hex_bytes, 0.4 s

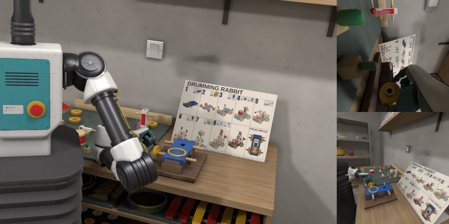R 4 621 1360, 81 59 -2, 27 -34 90, 33, tips 15 14 124, 15 78 126, 7 45 63, -10 43 56, -22 42 51. Base. Camera 690, 3 32 95, 100 -9 0

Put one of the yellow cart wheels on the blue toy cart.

72480690F800800800D0F800800800800800800800800800800800800800800800800800800
